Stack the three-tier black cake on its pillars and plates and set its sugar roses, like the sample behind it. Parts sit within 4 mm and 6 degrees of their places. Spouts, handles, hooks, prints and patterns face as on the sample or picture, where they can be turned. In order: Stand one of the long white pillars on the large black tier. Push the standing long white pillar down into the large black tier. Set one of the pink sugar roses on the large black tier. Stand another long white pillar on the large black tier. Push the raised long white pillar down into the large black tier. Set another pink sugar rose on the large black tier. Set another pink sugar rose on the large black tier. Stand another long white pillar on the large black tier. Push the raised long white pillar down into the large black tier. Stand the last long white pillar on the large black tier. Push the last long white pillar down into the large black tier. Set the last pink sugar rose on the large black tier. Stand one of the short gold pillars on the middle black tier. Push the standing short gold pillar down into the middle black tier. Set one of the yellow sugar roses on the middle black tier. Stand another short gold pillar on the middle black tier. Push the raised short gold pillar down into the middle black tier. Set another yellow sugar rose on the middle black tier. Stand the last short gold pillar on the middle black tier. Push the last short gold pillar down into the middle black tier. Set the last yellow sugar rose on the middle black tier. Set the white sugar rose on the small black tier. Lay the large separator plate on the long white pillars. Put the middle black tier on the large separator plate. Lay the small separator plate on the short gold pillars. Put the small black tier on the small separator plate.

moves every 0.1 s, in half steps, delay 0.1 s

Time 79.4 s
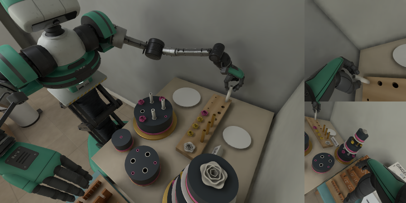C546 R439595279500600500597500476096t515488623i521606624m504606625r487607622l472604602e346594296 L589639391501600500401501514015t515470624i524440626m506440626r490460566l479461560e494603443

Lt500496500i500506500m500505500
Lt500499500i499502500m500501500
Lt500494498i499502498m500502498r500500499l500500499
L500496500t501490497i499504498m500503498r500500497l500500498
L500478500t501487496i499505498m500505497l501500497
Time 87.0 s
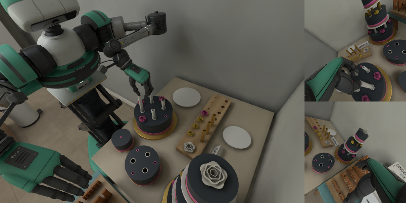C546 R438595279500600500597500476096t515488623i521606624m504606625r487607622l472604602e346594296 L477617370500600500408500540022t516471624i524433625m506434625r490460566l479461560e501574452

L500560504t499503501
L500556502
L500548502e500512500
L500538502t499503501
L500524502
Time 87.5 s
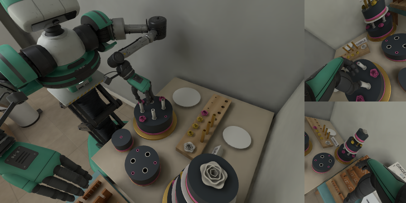C546 R439595279500600500597500476096t515488623i521606624m504606625r487607622l472604602e346594296 L477629370499600500408499540023t515472624i524433625m506434625r490460566l479461560e501579452

L500518502
hold
hold
L500504502t499506500i500497500m501497500
L502488502t499513500i500492500m501491500
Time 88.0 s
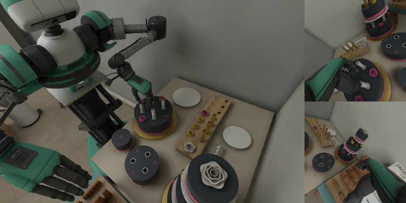C546 R438595279500600500597500476096t515488623i521606624m504606625r487607622l472604602e346594296 L477630370499600499408500540023t515472624i524433625m506434625r490460566l479461560e501579452

L508468501t499518500i500489501m500489500
L520450500t500510500m500491500
L548454502t501502500i500496500
L579470503t501497500
L603496504
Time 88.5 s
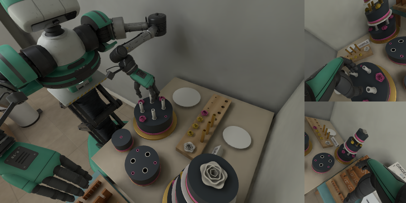C546 R439595279500600500597500476096t515488623i521606624m504606625r487607622l472604602e346594296 L484622370500600500408500540049t515487625i524422626m506422625r490460566l479461560e501576455

L613514504e494500549
L617524505e494502541
L617526505e495504531
L617528505e496508520
L617530505e497510510
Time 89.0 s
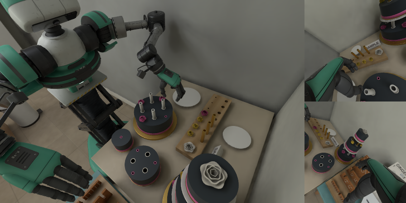C546 R439595279500600500597500476096t515488623i521606624m504606625r487607622l472604602e346594296 L512626371499600501408499540047t515485625i524422625m506422625r490460566l479461560e500576466

L617532505e498510502
L615536505e500512496
L609548504e503516484
L601560503e504520476
L585576502e502526474
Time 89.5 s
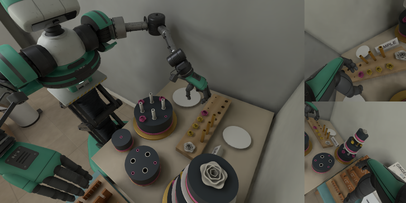C546 R439596279500600500597500476096t515488623i521606624m504606625r487607622l472604602e346594296 L541635371499600501408499540047t515484625i524422625m506422625r490460566l479461560e500579466

L564584502e501530472
L536576503
L514558501
L502532498
L498512498500500498500
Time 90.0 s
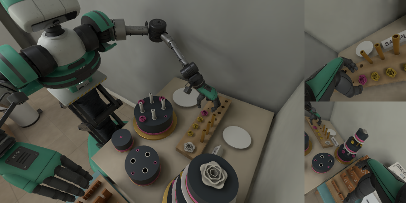C546 R439595279500600500597500476096t515488623i521606624m504606625r487607622l472604602e346594296 L553652372499600500408499540047t515484625i524422625m506422625r490460566l479461560e500585460

hold
hold
hold
L500514498t500495500i500505500m500505500
L498530498500498498500
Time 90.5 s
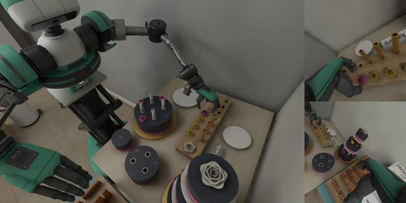C546 R439595279500600500597500476096t515488623i521606624m504606625r487607622l472604602e346594296 L553653372500600500408500540047t515484625i524422625m506422625r490460566l479461560e500586460

L498536498t500495500i500505500m500505500
L498532500t500495500i500505500m500505500
L498518500t500496500i500505500m500505500
Lt500496500i500505500m500505500
L500500500t500495500i500505500m500505500
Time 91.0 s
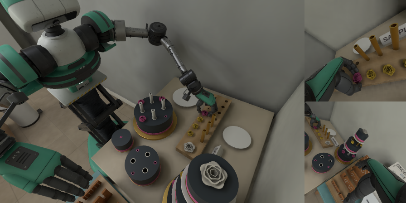C546 R439596279500600500597500476096t515488623i521606624m504606625r487607622l472604602e346594296 L553660371501600500408500539031t515477625i524431625m506431625r490460566l479461560e499589458

Lt500495500i500505500m500505500
Lt500499500i500501500m500501500
L498496500t500494499i499501500m500502499
L498482500t500490497i499503499m500504498r500500498l500500498
L500462500t501487496i499505498m500506497r500500497l501500497
L496446498t501488497i499506498
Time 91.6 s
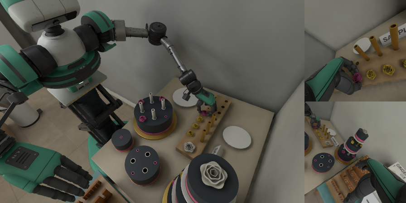C546 R439596279500600500597500476096t515488623i521606624m504606625r487607622l472604602e346594296 L553659371500600500408500539027t515475625i524433626m506433626r490460566l479461559e499588458

L488440497t501488497i499507498m500507498r500500497l501499497e503472512
L465442491r500500497
L438446486l500500498
L416456480r500500497l500500498
L405464477500500502500
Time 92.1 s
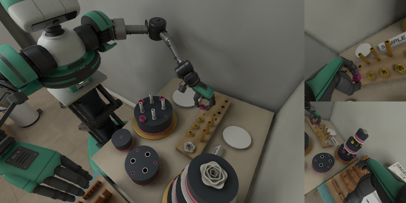C546 R439596279500600500597500476096t515488623i521606624m504606625r487607622l472604602e346594296 L546645370501600500408501539026t515474624i524434625m507433625r490460561l479460555e500583461

L399470475r500499497l500499498
L399470475e503488488
L399470475
L399472475m499507498r499499499l500499498
L405478477
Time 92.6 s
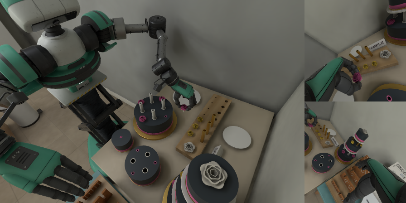C546 R439595279500600500597500476096t515488623i521606624m504606625r487607622l472604602e346594296 L521637364501600500408501539026t515474624i524434625m507433625r490459558l479459552e500581460

L416484480
L440496485r500499499
L463508491
L484510496
hold
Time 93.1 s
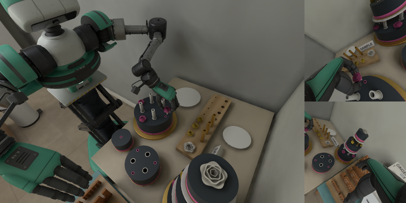C546 R439596279500600500597500476096t515488623i521606624m504606625r487607622l472604602e346594296 L503634360501600500408501539026t515474624i524434625m506434626r490458556l478459551e501581454

hold
hold
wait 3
L496508502500506498500t501484496i499508498m500508497r500499500e500496504
L492516503500510496500
L494520503
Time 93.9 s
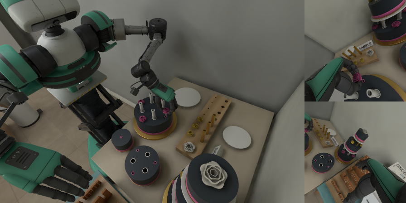C546 R439596279500600500597500476096t515488623i521606624m504606625r487607622l472604602e346594296 L502636360501600500408501540025t515474624i524434625m506434626r490458556l478459551e501582453

L498520502t501483496
L500526500
L500532500
L500532500
L500526502
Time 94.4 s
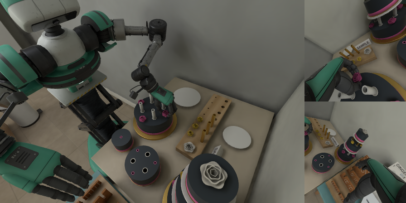C546 R439595279500600500597500476096t515488623i521606624m504606625r487607622l472604602e346594296 L502641360502600500410502543025t515474624i524434625m506434625r490457556l478459551e500584454

L500516502502502500500
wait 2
L500502500t500488497i499506499m500506498
L500500500t500496499i500502499m500502499
L500498500t500501500i500499500m500499500
L500494500t500501500m500499500
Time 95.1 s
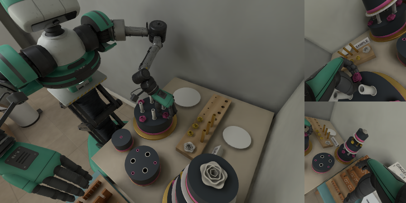C546 R439596279500600500597500476096t515488623i521606624m504606625r487607622l472604602e346594296 L502644360502600500410502544026t515475624i524434625m506434625r490457556l478459551e500585454

L498486500t500502500i500498500m500498500
L500480500t500502500i500498500m500498500
L500474500t500505500i500494500m500494500r500501501l500501501
L502470500t500503500r500502504l501502503
L508460495500506500500r500501503l500502505e502478504
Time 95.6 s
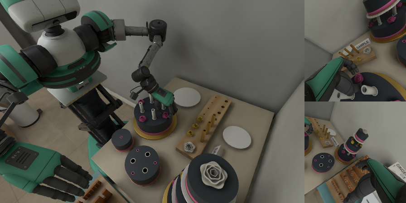C546 R439595279500600500597500476096t515488623i521606624m504606625r487607622l472604602e346594296 L502641360502600500410502544033t515478624i524430625m506430625r490457556l478459551e500584454

L521456486500512500500r500501507e503474506
L543464470500518502500l500500502e502480498
L564478456500522502500l500499503e501490488
L581492444498528502500r500500502e502496478
L589498438498530500500r500500502e501500466
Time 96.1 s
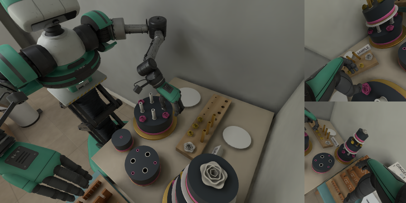C546 R439595279500600500597500476096t515488623i521606624m504606625r487607622l472604602e346594296 L509632355501600501416501554039t515480624i524426625m506426626r490459564l478461556e501579453

L593502437498532500500l501500501e498504458
L591502437498530500500e495504448
L587506442498526500500l501500501e492506438
L577512445498522500500l500501501
L558516458498518498500
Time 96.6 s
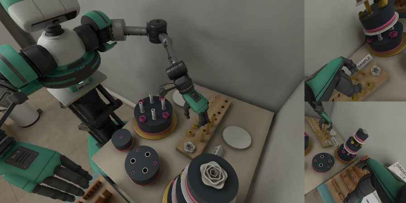C546 R439595279500600500597500476096t515488623i521606624m504606625r487607622l472604602e346594296 L530633340500600500431499572039t515480624i524426625m506426626r490460566l479460558e500580441

L536522475498514498500
L515518491500508498500
hold
L500500500
hold
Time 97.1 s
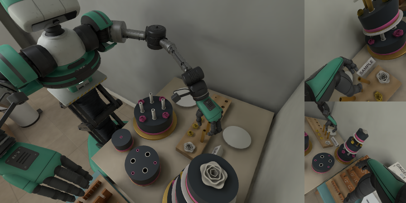C546 R439596279500600500597500476096t515488623i521606624m504606625r487607622l472604602e346594296 L540636333500600500440500580039t515480624i524426625m506426626r490460566l478461559e498582433

hold
L500518500t500495500i500505500m500506500
L502538502
L502548502i500505500
L502540502t500496500i500505500m500506500
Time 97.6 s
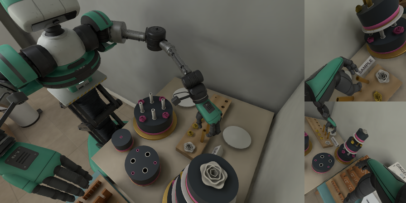C546 R439596279500600500597500476096t515488623i521606624m504606625r487607622l472604602e346594296 L540641333500600500440500580030t515476624i524431625m506431626r490460566l478461559e498584432

L500524500t500496500i500505500m500506500
Lt500496500i500505500m500506500
L500498500498500500500t500496500i500505500m500506500
L500498502t500496500i500505500m500506500
Lt500496500i500505500m500506500
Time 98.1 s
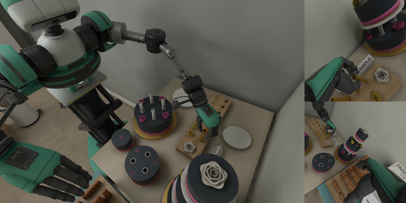C546 R439595279500600500597500476096t515488623i521606624m504606625r487607622l472604602e346594296 L541646333500600500440500580017t515471624i524438625m506439626r490460566l478461559e497587432

Lt500496500i500505500m500506500
Lt500495500i500505500m500506500
Lt499500500i500505500m500501499
hold
L500498500t500493498i499502499m500504498r500500499
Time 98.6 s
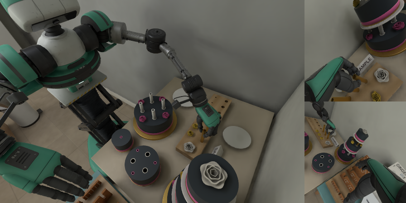C546 R439596279500600500597500476096t515488623i521606624m504606625r487607622l472604602e346594296 L541645333500600499440500580010t515469625i524444626m506444626r490460566l478461559e497587432

L500480500t501488497i499502499m500506498r500500497l501500498
L498458500
L496436498i499503498r500500497l501499497e507468505
L487430493i499504498r500500497
L466432481r500500497l501500498
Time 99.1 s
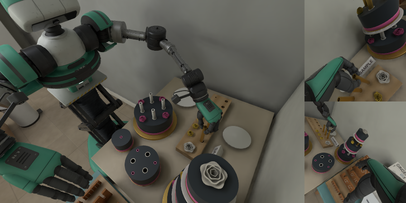C546 R439595279500600500597500476096t515488623i521606624m504606625r487607622l472604602e346594296 L540637333500600499440501580008t515467625i524444625m506445626r490460563l479460557e498584433

L441442469t501490497r500500497l500500498
L418458457r500500497l500500498
L403474449t501489497i499505498m500506497l500500498e491482473
L395488448r500499497l500499498
L395490446t502488496i498506498m499507497l500499498
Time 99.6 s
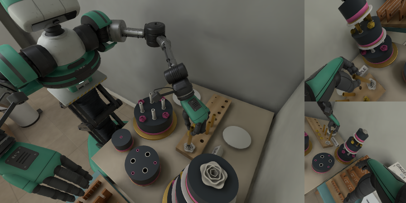C546 R439595279500600500597500476096t515488623i521606624m504606625r487607622l472604602e346594296 L522626323500600499440501580008t515467624i524444625m507445626r490460559l479460553e497578429

L395492448
L396492445r499499499l500499499e477492448
L395494448l500499499e473490444
L397494447t500492498i499505498m500504498r499499499e468492441
L399494449r500499499e464494441
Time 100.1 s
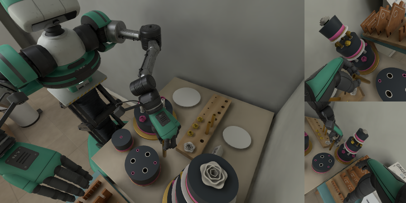C546 R439595279500600500597500476096t515488623i521606624m504606625r487607622l472604602e346594296 L495624310500600500440500580007t516467624i524443625m506446626r490458557l478458551e492576417

L409500454e463498445
L433508466
L456518480
L481516492
L494506497
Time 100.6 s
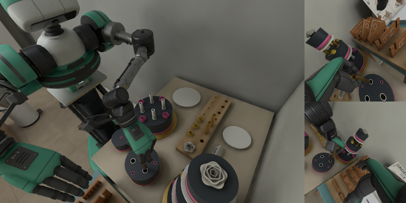C546 R439596279500600500597500476096t515488623i521606624m504606625r487607622l472604602e346594296 L477626301500600500440500580008t516467624i524444625m506446626r490458556l478458551e484576405

hold
hold
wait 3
L500506498502500498500
L498514496502500496500
L498514496
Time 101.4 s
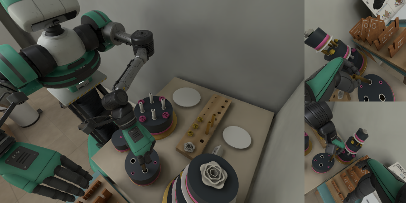C546 R439595279500600500597500476096t515488623i521606624m504606625r487607622l472604602e346594296 L477627301501600500440500580008t516467624i524444625m506446626r490458556l478458551e484576404

L498508498
L500506500
L500508502
L500510502502500500500
L500510502
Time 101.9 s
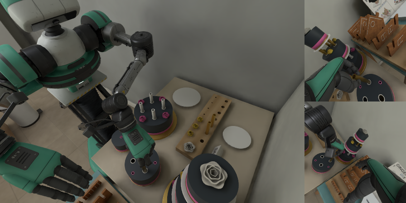C546 R439595279500600500597500476096t515488623i521606624m504606625r487607622l472604602e346594296 L477630300502600500440501580008t516467624i524444625m506446626r490458556l478458551e483578404

L498506500
L500506500t499490497
Lt499488497i499505499
Lt500487496i499506498m500505498
Lr500499500
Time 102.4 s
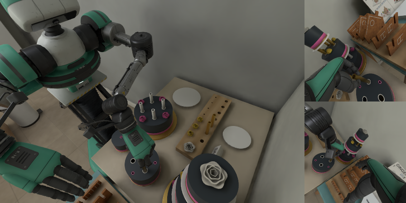C546 R439595279500600500597500476096t515488623i521606624m504606625r487607622l472604602e346594296 L477630300502600501440500580007t515467624i524444625m506446625r490458556l478458551e482578403

hold
Lt500491498i499505499m500504499
L500502502t500497499i500502499m500501499r500501500
L500500502t500501500i500499500m500499500
L500498502t500501500
L500492500t500502500i499498500m500498500
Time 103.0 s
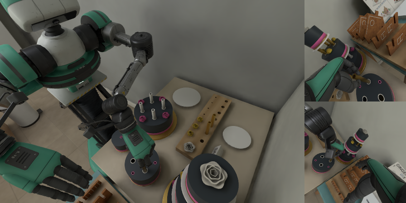C546 R439596279500600500597500476096t515488623i521606624m504606625r487607622l472604602e346594296 L477630300502600501440500580009t515468624i524443625m506445626r490458556l478458551e483578403

L500478500t500502500i500498500m500497500
L500462500t500505500i500493500m500492500r500500501l500501501
L504458498t500506500i500492500m500490500r500502503
L505464491t500503500r500501506l501502505
L510478483498500502500m500496500r500501504l501501503
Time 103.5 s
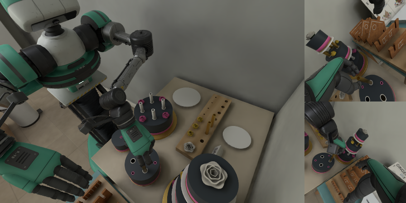C546 R439595279500600500597500476096t515488623i521606624m504606625r487607622l472604602e346594296 L478624300502600501440500580023t515474625i524435625m506436626r490459558l478459552e483576403

L514490479496500504500t500499500r500500503l501502504e491494489
L511498485t500499500r500500502l501502503
hold
L500498500500500500500r500500502l500500502
Lr500500502
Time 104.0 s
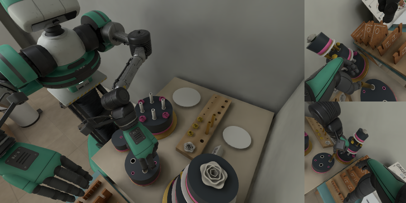C546 R439596279500600500597500476096t515488623i521606624m504606625r487607622l472604602e346594296 L479622297500600500440500580025t515473625i524433625m506433626r490459563l479462558e481574401

Lr500500502
Lr500500502l500499501
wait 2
L502510500
L502522500
L500532500
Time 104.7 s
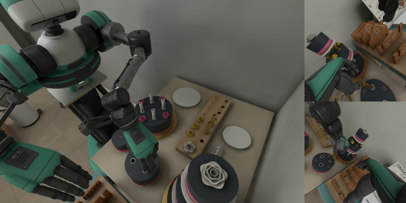C546 R439595279500600500597500476096t515488623i521606624m504606625r487607622l472604602e346594296 L480623297500600500440500580025t515473625i524433625m506433626r490459566l479461559e481575401

L500536502
L500548502
L500558500
L500562500t502502501
L500560500
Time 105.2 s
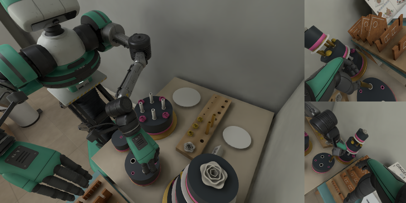C546 R439595280500600500597500476096t515488623i521606624m504606625r487607622l472604602e346594296 L480632297500600500440500580023t513471624i524433625m506433626r490459566l479461559e480579401

L498550500t503503501
L500540502t503503501e500512502
L500528502
Lt503503501
Lt503503501
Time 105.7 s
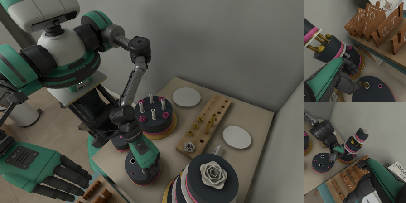C546 R439595279500600500597500476096t515488623i521606624m504606625r487607622l472604602e346594296 L480639297500600500440500580024t514472624i524433625m506433626r490459566l479461559e480582401

hold
Lt503502500
hold
L500514500
L500514500t503500500
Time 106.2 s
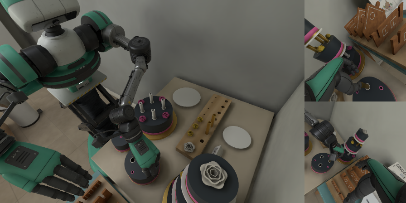C546 R439595280500600500597500476096t515488623i521606624m504606625r487607622l472604602e346594296 L480639297500600500440500580027t515475624i524433625m506433626r490459566l479461559e480582401

L500516500t503498500
hold
Lt503495500
Lt503494500
Lt503492500
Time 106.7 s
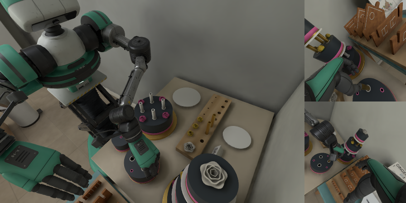C546 R438595280500600500597500476096t515488623i521606624m504606625r487607622l472604602e346594296 L479639297499600500440499580031t515479625i524433625m506433626r490459566l479461559e480583401

Lt503490499
Li500499500m500498500
L504506498t504494499i500493500m500493500
L504490498t504496499i500492500m500492500
L508476501498498498500t503498499
